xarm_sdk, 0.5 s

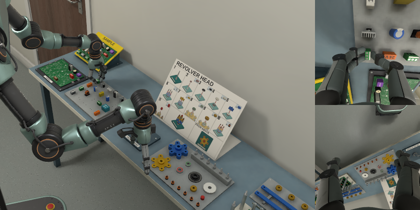R 509 -358 243, 0 0 -100, 0 100 0, 126, tips 0 -75 146, 12 74 147, -12 74 147. L 493 421 20, 4 3 -100, -90 -43 -5, 10, tips 0 15 146, 12 -13 147, -12 -12 147. Base. Camera 229 -1244 1245, 27 72 -64, 95 -30 6
right.set_servo_cartesian([509.0, -357.9, 243.3, 180.0, -0.1, -180.0])
right.set_gripper_position(850)
right.move_thumb(0.0, -74.9, 145.6)
right.move_index(11.5, 73.6, 146.7)
right.move_middle(-11.5, 73.6, 146.7)
left.set_servo_cartesian([492.9, 420.8, 19.6, -177.4, 0.4, -64.6])
left.set_gripper_position(68)
left.move_thumb(0.0, 14.8, 146.0)
left.move_index(11.5, -12.7, 147.2)
left.move_middle(-11.5, -12.0, 147.2)
base.move(0.0, 0.0, 0.0)

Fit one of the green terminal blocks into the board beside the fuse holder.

right.set_servo_cartesian([509.1, -357.9, 243.3, 180.0, -0.1, -180.0])
left.set_servo_cartesian([490.5, 422.5, 34.0, -177.4, 0.3, -64.6])
left.set_gripper_position(0)
left.move_thumb(0.0, 4.8, 142.0)
left.move_index(11.5, -5.7, 144.2)
left.move_middle(-11.5, -5.0, 144.2)
base.move(-0.1, -0.1, 0.0)
